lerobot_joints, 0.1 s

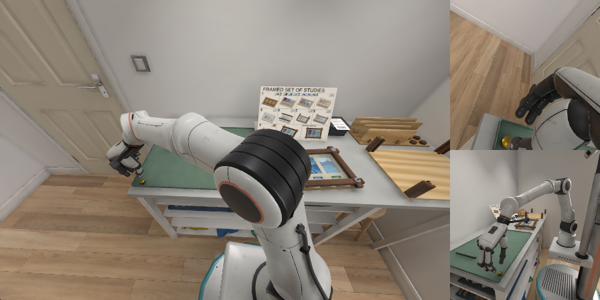R joints -59 21 90 11 43 -47, 347 615 80, -1 0 -100, 16 99 0, 32, tips 21 40 177, 34 93 178, 9 93 178, -14 57 94, -30 55 85. Torso joints 340. Base. Camera 21 170 609, 70 10 -71, 15 -99 0
{"j1.pos": -59.0, "j2.pos": 20.5, "j3.pos": 89.8, "j4.pos": 11.0, "j5.pos": 43.0, "j6.pos": -46.8, "grip.pos": 24, "thumb_x.pos": 20.7, "thumb_y.pos": 39.7, "thumb_z.pos": 176.9, "index_x.pos": 33.9, "index_y.pos": 93.3, "index_z.pos": 178.2, "middle_x.pos": 8.9, "middle_y.pos": 93.3, "middle_z.pos": 177.9, "ring_x.pos": -14.1, "ring_y.pos": 56.9, "ring_z.pos": 94.1, "little_x.pos": -30.4, "little_y.pos": 55.3, "little_z.pos": 84.8, "t1.pos": 339.9, "forward.pos": 0.0, "left.pos": 0.0, "turn_left.pos": 0.0}

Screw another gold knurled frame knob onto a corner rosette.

{"j1.pos": -58.7, "j2.pos": 20.5, "j3.pos": 91.5, "j4.pos": 12.6, "j5.pos": 41.3, "j6.pos": -47.7, "grip.pos": 24, "thumb_x.pos": 20.8, "thumb_y.pos": 39.6, "thumb_z.pos": 176.9, "index_x.pos": 33.9, "index_y.pos": 93.3, "index_z.pos": 178.2, "middle_x.pos": 8.9, "middle_y.pos": 93.4, "middle_z.pos": 177.9, "ring_x.pos": -14.1, "ring_y.pos": 56.9, "ring_z.pos": 94.2, "little_x.pos": -30.1, "little_y.pos": 55.3, "little_z.pos": 84.8, "t1.pos": 339.9, "forward.pos": 0.0, "left.pos": 0.1, "turn_left.pos": 0.0}
